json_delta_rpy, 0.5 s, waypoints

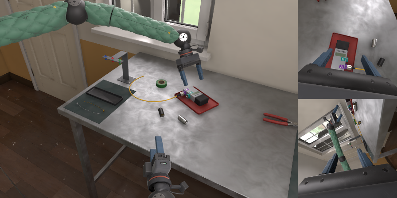R 837 -106 971, 9 99 6, -22 8 -97, 60. L 1092 287 969, 23 -49 -84, -91 -42 0, 90. Camera 732 -643 1578, 12 79 -60, 99 -15 0

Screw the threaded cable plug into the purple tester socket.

{"right": {"position": {"x": 0.1, "y": -0.6, "z": 0.1}, "rotation": {"roll": 0.0, "pitch": 0.4, "yaw": 0.0}}, "left": {"position": {"x": -29.9, "y": 11.0, "z": 48.6}, "rotation": {"roll": 0.0, "pitch": -0.1, "yaw": -0.1}}}
